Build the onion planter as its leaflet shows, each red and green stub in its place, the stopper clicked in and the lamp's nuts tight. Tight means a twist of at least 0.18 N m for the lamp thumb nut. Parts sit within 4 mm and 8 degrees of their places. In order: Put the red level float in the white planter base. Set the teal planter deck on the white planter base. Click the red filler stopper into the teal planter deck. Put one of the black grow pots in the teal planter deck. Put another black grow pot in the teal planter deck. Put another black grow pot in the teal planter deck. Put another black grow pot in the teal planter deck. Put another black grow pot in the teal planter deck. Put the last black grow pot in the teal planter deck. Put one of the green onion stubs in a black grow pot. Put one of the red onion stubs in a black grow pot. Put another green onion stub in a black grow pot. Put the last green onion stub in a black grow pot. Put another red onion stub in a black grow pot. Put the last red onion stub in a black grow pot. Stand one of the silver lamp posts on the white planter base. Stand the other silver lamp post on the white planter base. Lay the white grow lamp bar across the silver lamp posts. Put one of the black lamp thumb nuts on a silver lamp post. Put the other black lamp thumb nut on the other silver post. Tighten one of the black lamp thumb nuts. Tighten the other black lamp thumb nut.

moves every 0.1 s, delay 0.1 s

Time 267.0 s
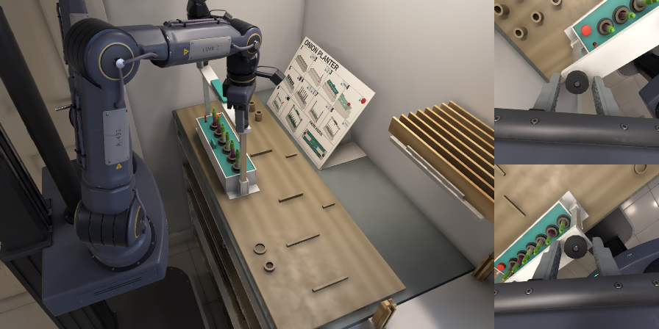C543 R495643444500600500486500401041e440567390 L462643525500600500479500402041e390570495

R499500499500454500500 L500499499500446500500
R499499498500454501500 L499499498500445500500
R500499498500453500500 L499499499500445500500
R500499499500454500500e506501495 L499499499500447500500
R499500499500454500500 L499500499500447500500
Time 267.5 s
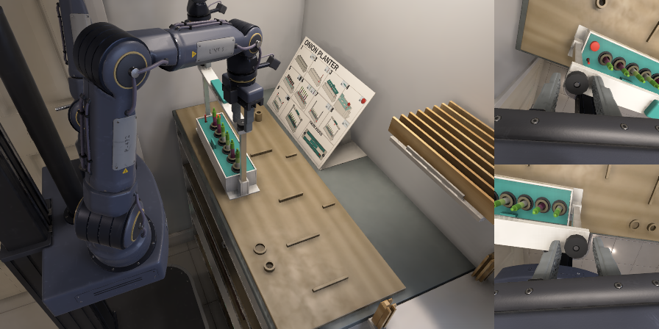C543 R495643444500600500565500424041e446567385 L462643525500600500570500429041e391569494

R499500499500454500500 L499500499500446500500
R499499499500453500500 L499499498500445500500
R499499499500455500500 L500499498500446500500
R499499499500454500500 L500499499500445500500
R500500499500453500500 L499499499500445500500
